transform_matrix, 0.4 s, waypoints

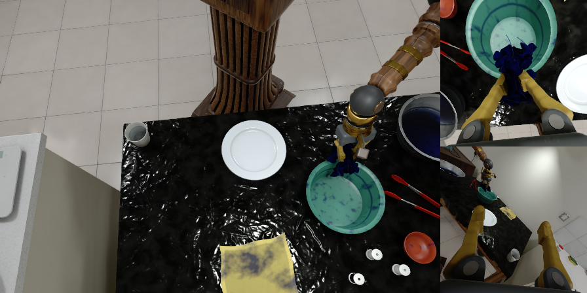R 335 -118 418, 33 94 -6, 89 -28 37, 100. L 361 600 174, 25 25 -93, 71 -70 0, 3. Camera 773 509 958, -27 -27 -93, -61 79 -5
right matrix: -0.331 0.886 0.325 0.335 0.177 -0.281 0.943 -0.118 0.927 0.370 -0.064 0.418; gripper: 0.100
left matrix: 0.658 0.710 0.253 0.361 0.662 -0.705 0.255 0.600 0.359 0.000 -0.933 0.174; gripper: 0.003

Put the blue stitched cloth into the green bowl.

right matrix: -0.331 0.886 0.325 0.335 0.176 -0.280 0.944 -0.118 0.927 0.370 -0.063 0.418
left matrix: 0.645 0.717 0.265 0.394 0.663 -0.697 0.271 0.647 0.379 0.001 -0.925 0.174; gripper: 0.005
